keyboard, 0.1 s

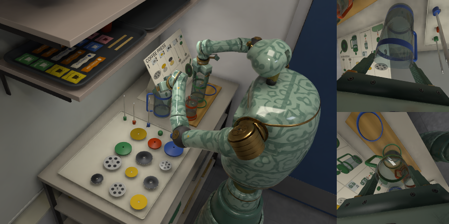R 238 977 1378, 0 100 1, 59 1 -81, 81. L 36 970 1274, -32 74 59, -88 0 -47, 96. Base. Camera 1165, 4 66 75, 100 -6 0

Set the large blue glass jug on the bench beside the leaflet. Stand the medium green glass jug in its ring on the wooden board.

R> x6 L> f6 w1 x6
